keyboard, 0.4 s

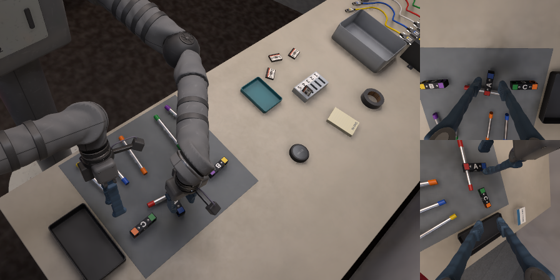R -88 865 298, 23 90 -37, 48 -43 -76, 34. L 81 933 339, 0 100 1, -83 1 -55, 41. Camera 1008, 15 85 50, 99 -17 0

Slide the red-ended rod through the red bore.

L> r6
